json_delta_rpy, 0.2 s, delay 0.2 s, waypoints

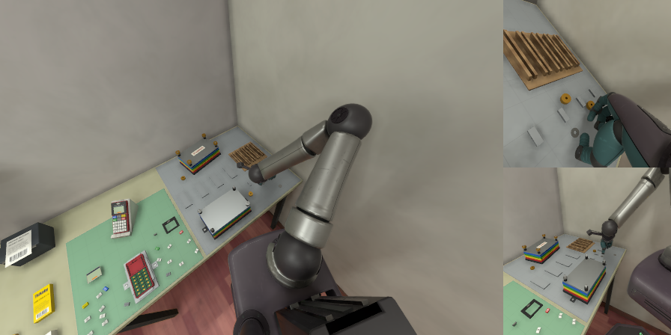R 463 -70 888, 0 0 -100, 70 -71 0, 12, tips 18 27 106, 18 66 108, 6 43 74, -10 40 66, -21 39 60. Base. Camera 14 131 1638, 58 -17 -80, -28 -96 0

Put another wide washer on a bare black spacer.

{"arm": {"position": {"x": -1.0, "y": 1.8, "z": -25.5}, "rotation": {"roll": 0.0, "pitch": 0.1, "yaw": 0.5}, "grip": 0.12, "thumb": {"thumb_x": -0.1, "thumb_y": 0.0, "thumb_z": 0.0}, "index": {"index_x": 1.0, "index_y": -0.6, "index_z": 0.0}, "middle": {"middle_x": -0.3, "middle_y": 0.2, "middle_z": 0.2}, "ring": {"ring_x": 0.0, "ring_y": -0.2, "ring_z": -0.8}, "little": {"little_x": 0.4, "little_y": 0.1, "little_z": -0.6}}, "base": {"forward": -0.3, "left": 0.0, "turn_left": 0.0}}
